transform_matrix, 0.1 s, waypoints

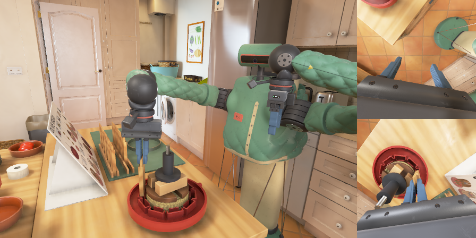R 861 141 174, 5 5 -100, 78 -62 1, 6. L 492 342 261, 0 0 -100, -94 -34 0, 76. Base. Camera 1150 674 476, -60 -75 -28, -79 62 2
right matrix: 0.621 0.782 0.051 0.861 0.781 -0.623 0.046 0.141 0.068 0.011 -0.998 0.174; gripper: 0.006
left matrix: 0.340 -0.940 -0.001 0.492 -0.940 -0.340 0.001 0.342 -0.001 0.001 -1.000 0.261; gripper: 0.076
base: 0.000 0.000 0.000

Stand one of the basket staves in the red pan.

right matrix: 0.626 0.778 0.048 0.859 0.776 -0.628 0.055 0.138 0.074 0.003 -0.997 0.159; gripper: 0.000
left matrix: 0.340 -0.940 -0.003 0.492 -0.940 -0.340 -0.003 0.341 0.001 0.004 -1.000 0.262
base: 0.000 0.001 0.000
